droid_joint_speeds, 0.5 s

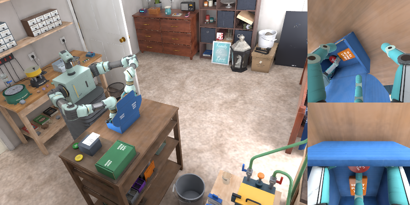R joints 97 22 -103 92 -113 95 72, 518 -77 857, 0 0 -100, -85 52 0, 50, tips 0 -31 146, 27 16 146, -31 18 146. L joints 99 37 -90 99 -105 98 120, 505 127 952, 0 -24 -97, 4 97 -24, 114, tips 0 65 147, 56 -32 146, -56 -32 147. Torso joints 283. Base. Camera 1627 -947 2053, -51 62 -60, 83 55 -13

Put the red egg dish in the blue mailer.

[0.00, 0.00, 0.00, -0.01, 0.00, 0.00, -0.01, 0.53, 0.000, -0.044, 0.006, 0.046, 0.024, 0.010, -0.047, 0.026, 0.010, 0.00, 0.00, 0.00, 0.00, 0.00, 0.00, 0.00, 0.20, 0.000, 0.000, 0.000, 0.000, 0.000, 0.000, 0.000, 0.000, 0.000, 0.000, 0.000, 0.000, 0.000]
